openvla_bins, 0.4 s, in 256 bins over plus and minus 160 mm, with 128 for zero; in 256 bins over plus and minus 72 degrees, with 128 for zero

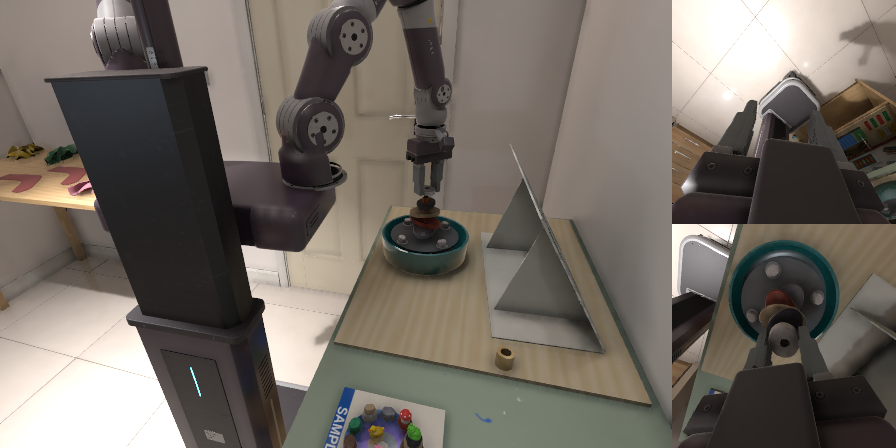R 223 -89 918, 6 88 47, 93 -22 30, 36. L -494 -161 1141, 6 88 47, 94 -21 26, 66. Base. Camera 1367, -6 -88 -47

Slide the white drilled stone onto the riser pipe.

129 136 133 128 128 128 72 128 128 128 128 128 128 178 128 128 128
